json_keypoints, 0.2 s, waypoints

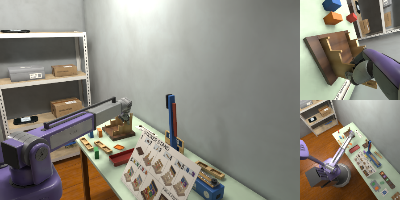R 749 410 100, 48 -3 -88, -16 98 -12, 1, tips 15 41 122, 22 59 122, 4 54 123, -12 52 119, -28 67 108. Base. Camera -24 -949 797, 55 77 -31, 82 -58 1
{"arm": {"points": [691.8, 414.1, 205.3, 750.9, 399.8, 101.3, 747.6, 420.5, 98.7], "thumb": [15.0, 40.6, 121.8], "index": [21.5, 59.2, 122.0], "middle": [4.3, 54.3, 123.3], "ring": [-11.7, 51.7, 118.7], "little": [-28.0, 66.9, 107.7]}, "base": [0.0, 0.0, 0.000]}

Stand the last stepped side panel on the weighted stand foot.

{"arm": {"points": [693.1, 414.1, 207.0, 753.9, 400.1, 104.0, 750.8, 419.6, 101.4], "thumb": [15.0, 56.6, 114.8], "index": [20.6, 52.9, 120.8], "middle": [4.3, 42.3, 117.4], "ring": [-11.6, 51.2, 118.5], "little": [-27.9, 66.7, 107.6]}}
